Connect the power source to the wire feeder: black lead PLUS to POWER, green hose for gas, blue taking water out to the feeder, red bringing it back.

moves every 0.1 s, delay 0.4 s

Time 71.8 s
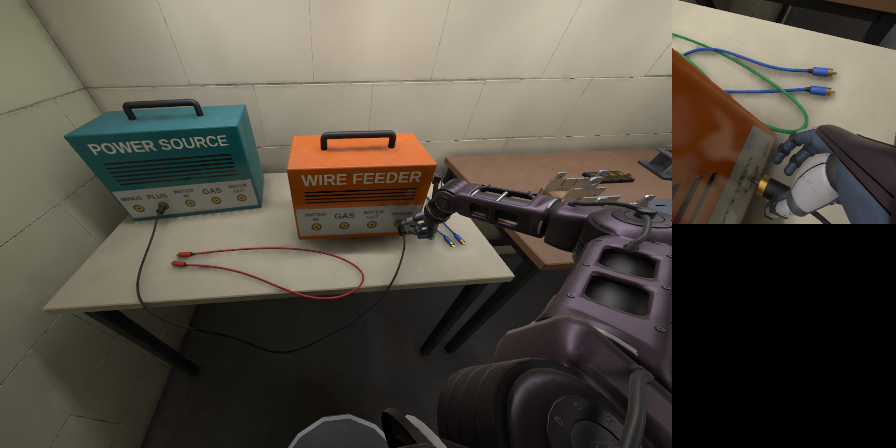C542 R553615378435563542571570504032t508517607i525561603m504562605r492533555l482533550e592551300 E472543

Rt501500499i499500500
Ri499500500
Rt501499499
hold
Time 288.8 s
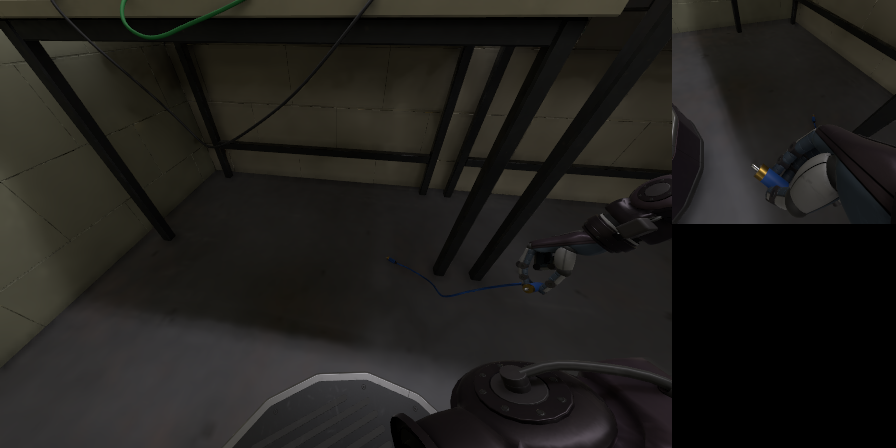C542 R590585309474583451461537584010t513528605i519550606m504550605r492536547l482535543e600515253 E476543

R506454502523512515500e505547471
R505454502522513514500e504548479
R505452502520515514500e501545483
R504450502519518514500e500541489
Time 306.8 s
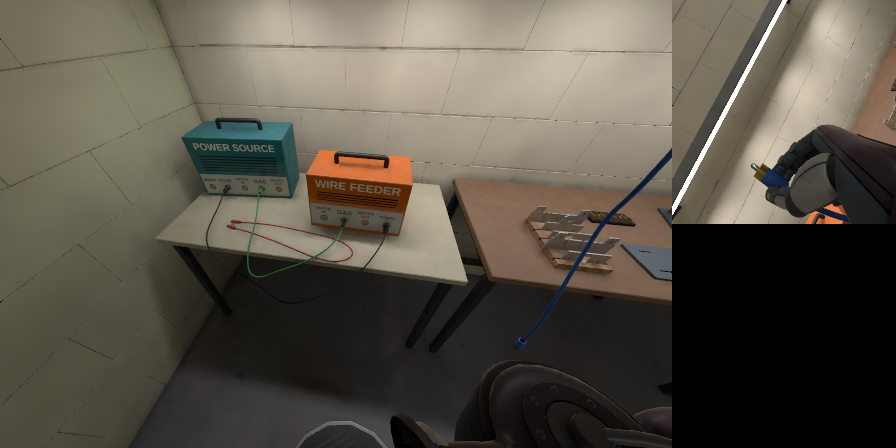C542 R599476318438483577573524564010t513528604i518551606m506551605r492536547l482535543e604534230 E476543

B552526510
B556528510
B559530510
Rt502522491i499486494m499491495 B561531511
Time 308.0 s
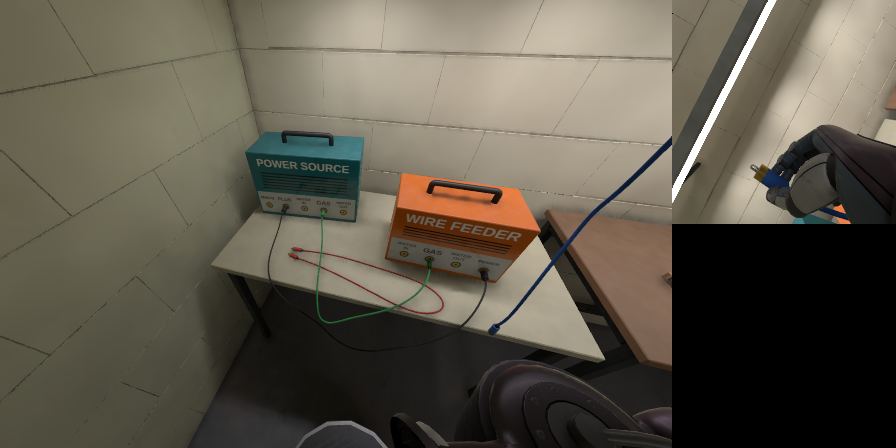C542 R599476317438483577573524564010t512528604i519550606m506551605r492536547l482535543e606534228 E476543

B558530511
B555528510
B552526509
B548524508
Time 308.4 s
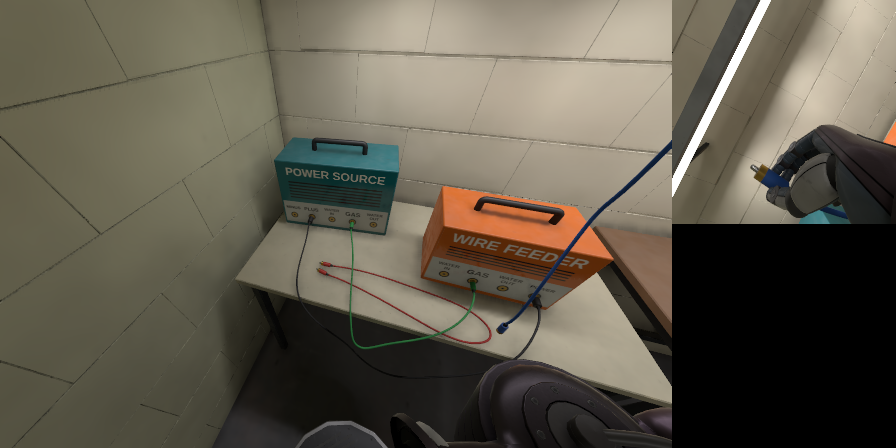C542 R600476317438483577573524564010t512528604i519550606m506551605r492536547l482535543e606534228 E476543

B544522508
B540520507
B535518506
B530515505
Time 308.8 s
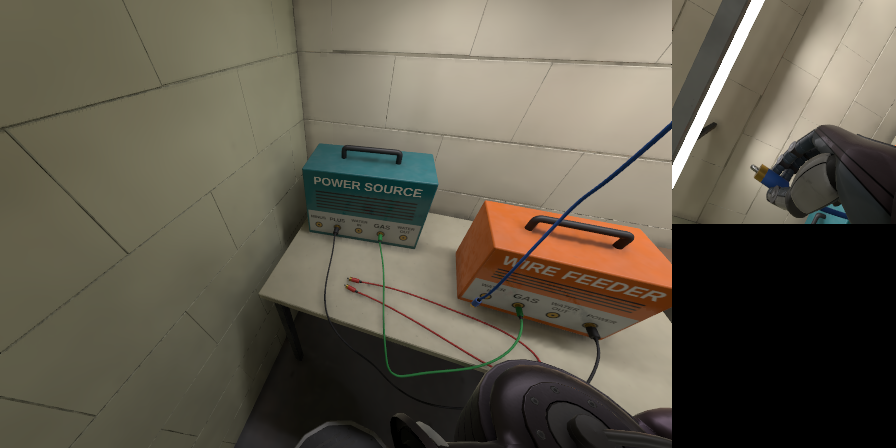C542 R600476317438483577573524564010t512528604i519550606m506551605r492536547l482535543e606534228 E476543

B525512505
B519509504
B513507502
B508504501
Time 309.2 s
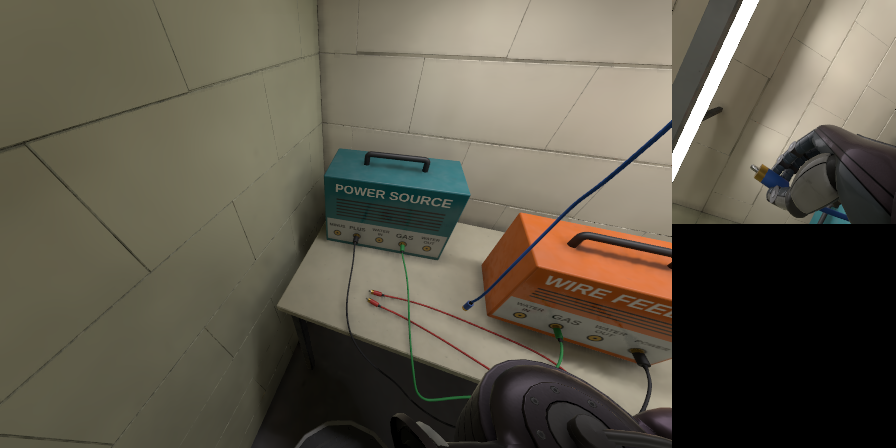C542 R600476317438483577573524564010t512528604i519550606m506551605r492536547l482535543e605534229 E476543

hold
hold
hold
hold
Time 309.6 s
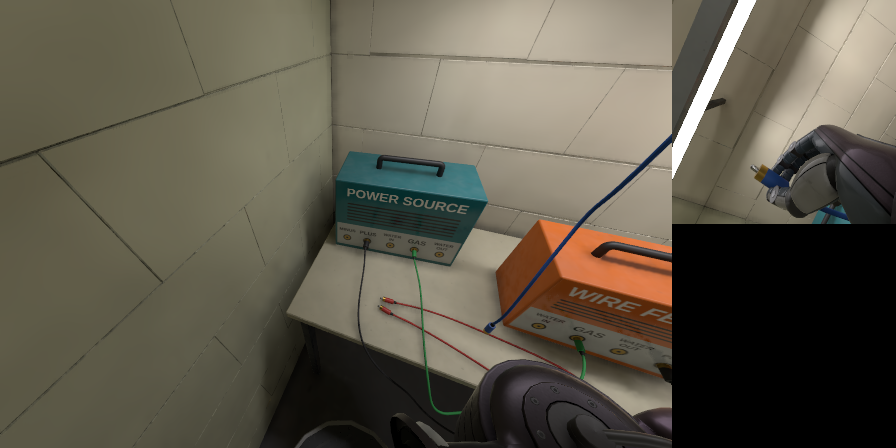C542 R600476317438483577573524564010t512528604i519550606m506551605r492536547l482535543e604534230 E476543

hold
hold
hold
Rt504523491m499490496
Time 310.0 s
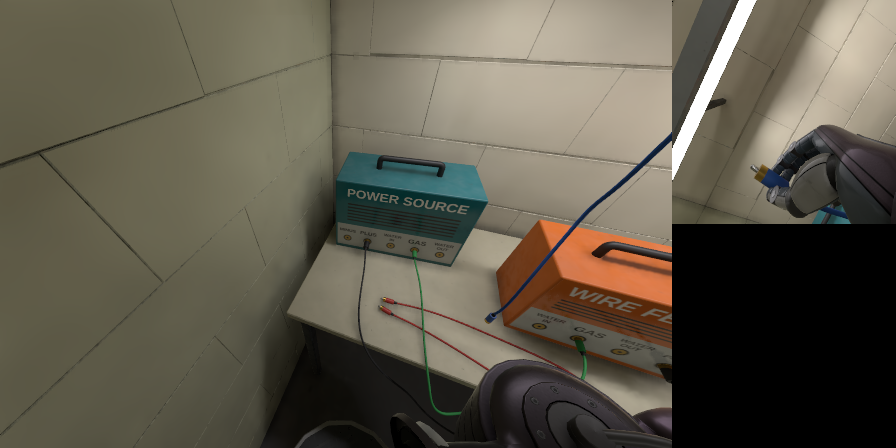C542 R600476317438483577573524564010t512528604i519550606m506551605r492536547l482535543e603534231 E476543

hold
hold
hold
hold
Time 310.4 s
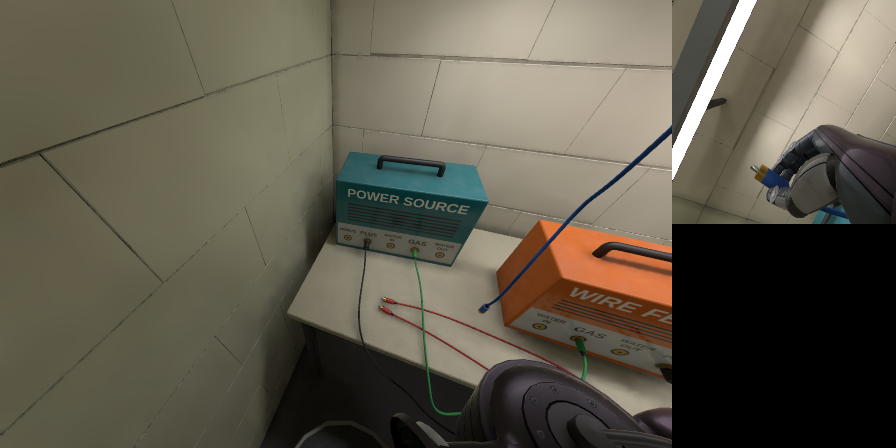C542 R600476317438483577573524564010t512528604i519550606m506551605r492536547l482535543e603534231 E476543

hold
hold
hold
hold
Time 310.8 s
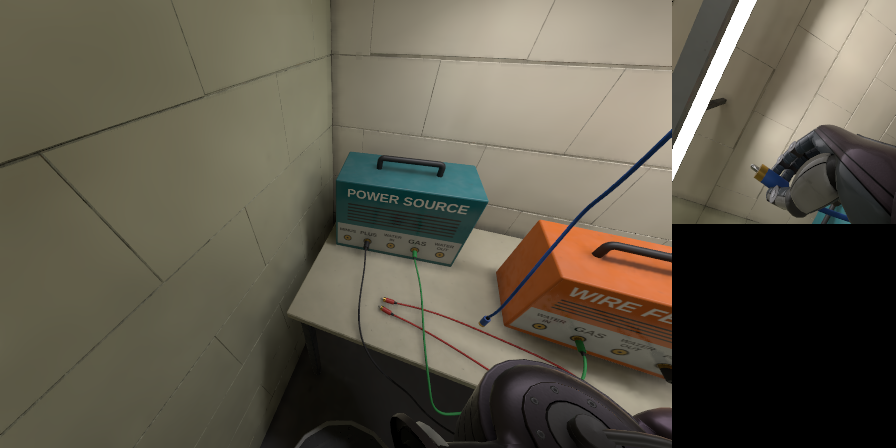C542 R600476317438483577573524564010t513528604i519550606m505551605r492536547l482535543e603534231 E476543

hold
hold
hold
hold
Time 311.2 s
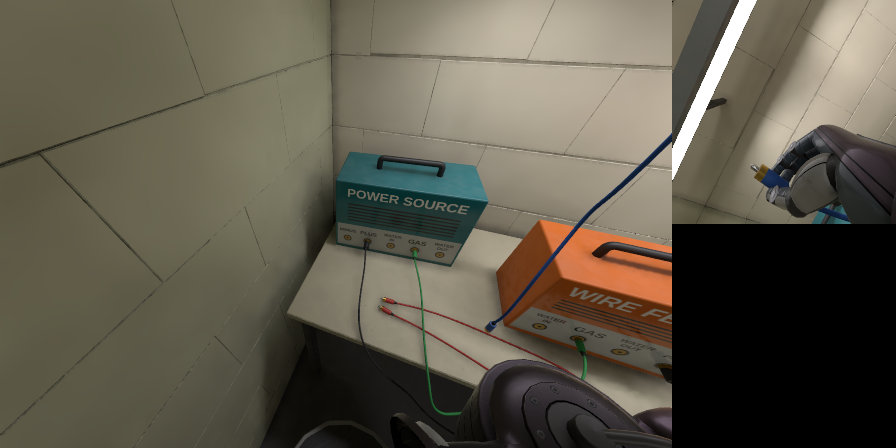C542 R600476317438483577573524564010t513528604i519550606m505551605r492536547l482535543e603534231 E476543

hold
hold
hold
hold
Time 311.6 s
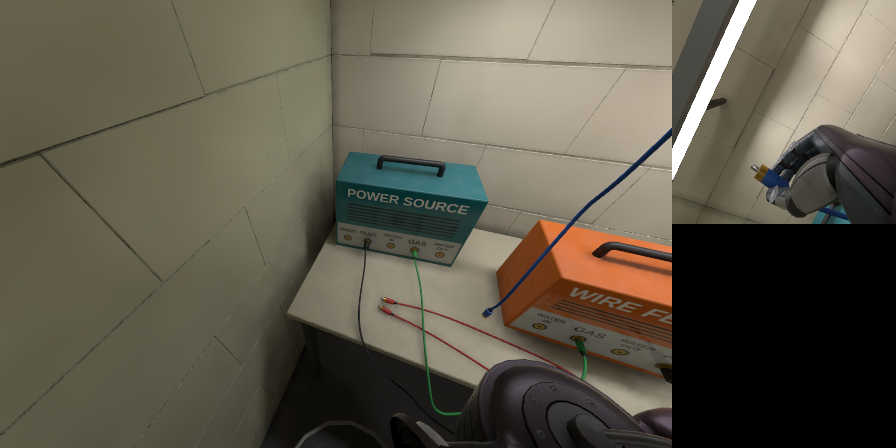C542 R600476317438483577573524564010t513528604i519550606m505551605r492536547l482535543e603534231 E476543

hold
hold
hold
hold
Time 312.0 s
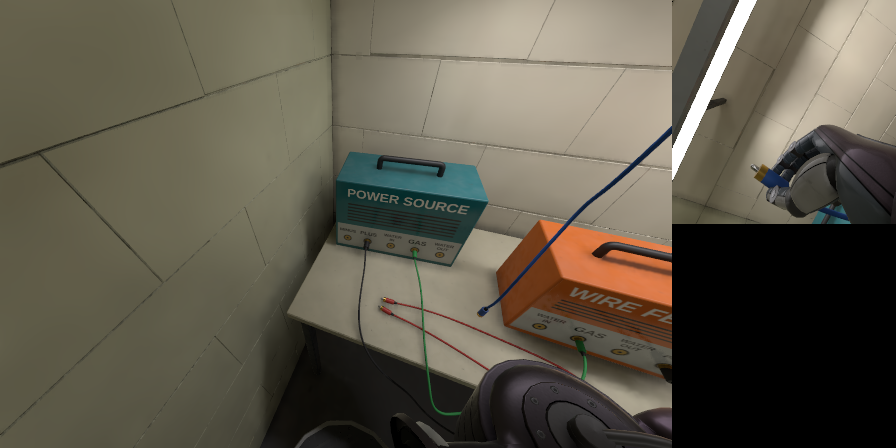C542 R600476317438483577573524564010t513528604i519550606m505551605r492536547l482535543e603534231 E476543

hold
hold
hold
hold
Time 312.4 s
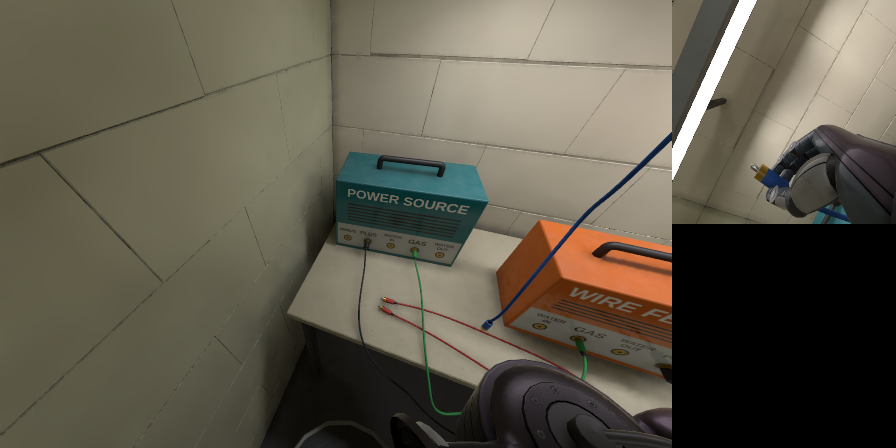C542 R600476317438483577573524564010t513528604i519550606m505551605r492536547l482535543e603534231 E476543

hold
hold
hold
hold
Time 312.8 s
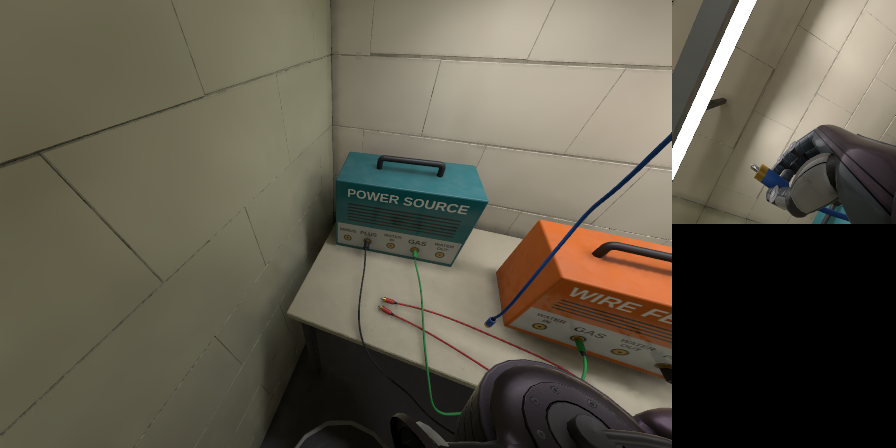C542 R600476317438483577573524564010t513528604i519550606m505551605r492536547l482535543e603534231 E476543

hold
hold
hold
hold
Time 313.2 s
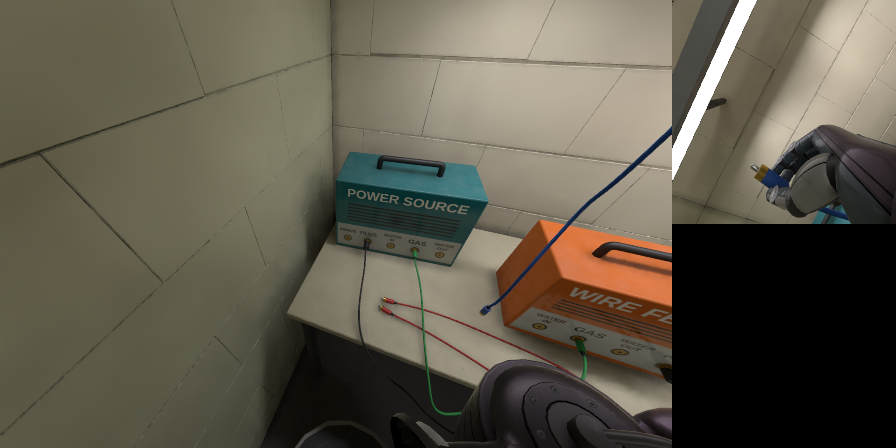C542 R600476317438483577573524564010t513528604i519550606m505551605r492536547l482535543e603534231 E476543

hold
hold
hold
hold
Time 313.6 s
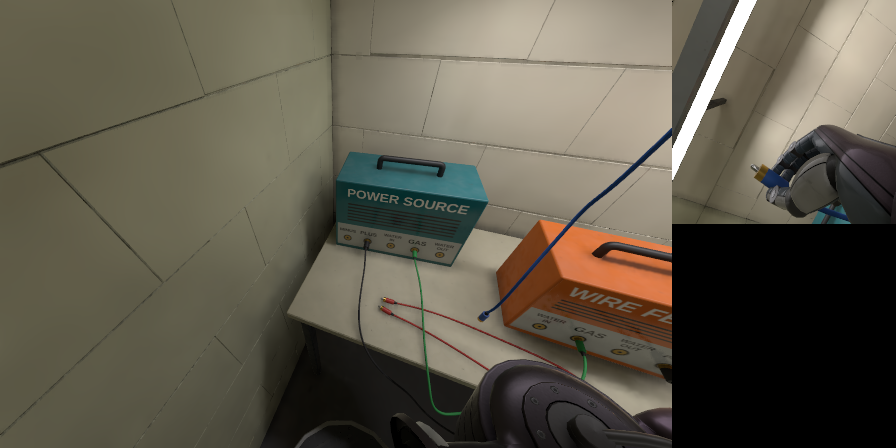C542 R600476317438483577573524564010t513528604i519550606m505551605r492536547l482535543e603534231 E476543

hold
hold
hold
hold
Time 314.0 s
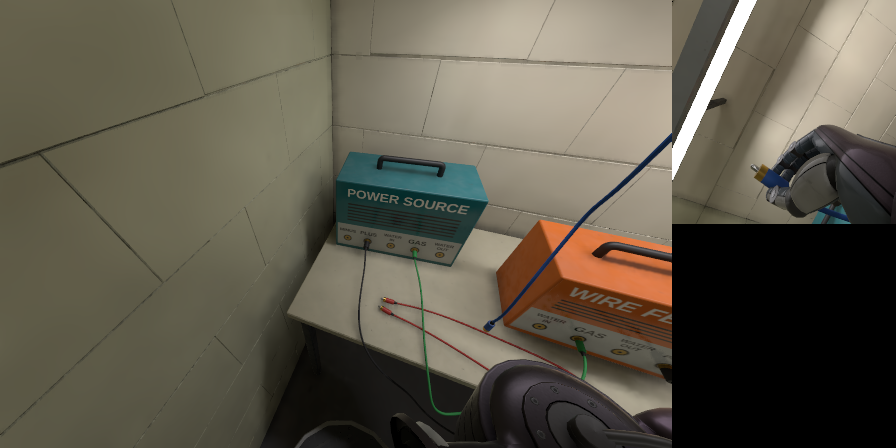C542 R600476317438483577573524564010t513528604i519550606m505551605r492536547l482535543e603534231 E476543

hold
Ri499487496m499490495
hold
hold
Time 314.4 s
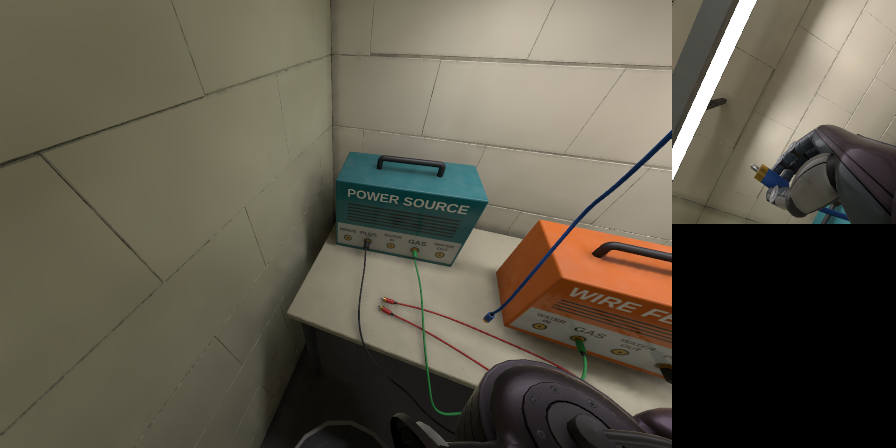C542 R600476317438483577573524564010t513528604i519550606m505551605r492536547l482535543e603534231 E476543

hold
hold
hold
hold
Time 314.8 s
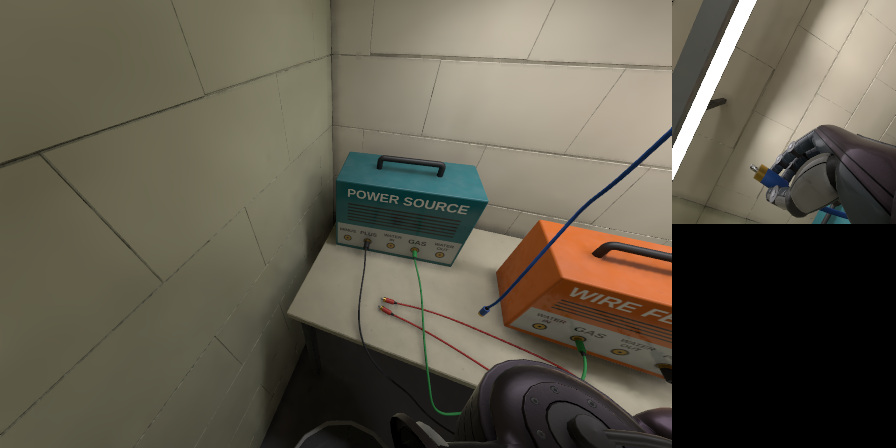C542 R600476317438483577573524564010t513528604i521550606m505551605r492536547l482535543e603534231 E476543

hold
hold
hold
hold
